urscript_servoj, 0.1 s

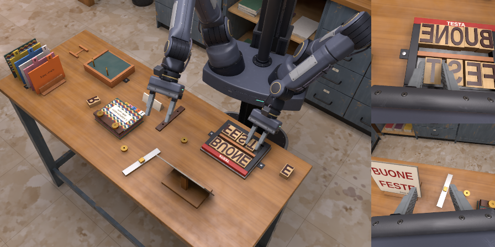R joints -16 21 -8 96 135 -26 36, 614 -198 217, 71 0 -70, 0 -100 -1, 62. L joints 5 30 21 132 50 -29 113, 459 108 39, 63 -17 -76, -27 -96 0, 31. Torso joints 494. Base. Camera 1305 212 1143, -58 -26 -77, -41 91 0
servoj([-0.2810, 0.3658, -0.1415, 1.6675, 2.3595, -0.4545, 0.6274]) # right
rq_move(112) # right
servoj([0.0833, 0.5236, 0.3620, 2.3064, 0.8765, -0.5116, 1.9728]) # left
rq_move(184) # left
set_torso([0.494])
set_base([0.000, 0.000, 0.0000])

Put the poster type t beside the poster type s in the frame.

servoj([0.0845, 0.5250, 0.3627, 2.3061, 0.8750, -0.5117, 1.9742]) # left
rq_move(149) # left
set_base([0.000, 0.000, 0.0004])
